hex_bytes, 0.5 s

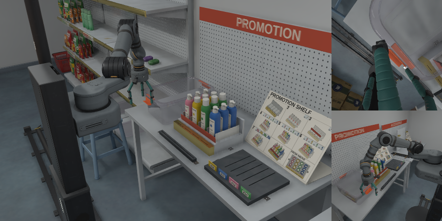R -184 820 1751, 0 100 -1, 87 0 49, 124. Base. Camera 944, -2 45 89, 100 5 0

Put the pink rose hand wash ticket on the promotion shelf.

806AA77FF80080080007C800800800
